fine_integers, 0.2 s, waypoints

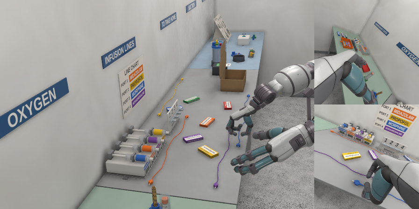R 611 -462 43, 4 20 -98, 98 -18 0, 6, tips 24 40 133, 27 77 135, 9 54 93. L 638 268 380, 75 -49 -44, -46 -87 18, 119, tips 21 13 152, 30 -130 154, 6 -130 154. Base. Camera 734 1191 907, 16 -91 -38, -99 -14 -7
61109,-46151,4289,-23035,-19234,-2447,551,2400,3954,13312,2650,7677,13511,851,5413,9327,63810,26751,38045,23253,-4435,13632,11900,2136,1349,15195,2994,-12955,15362,580,-13006,15449,0,0,0

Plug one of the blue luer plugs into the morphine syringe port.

61104,-46156,4266,-23038,-19228,-2424,571,2390,3909,13321,2641,7713,13528,768,5421,9294,63804,26761,38016,23271,-4434,13630,11900,2134,1348,15195,2995,-12955,15362,580,-13005,15449,-1,-23,0
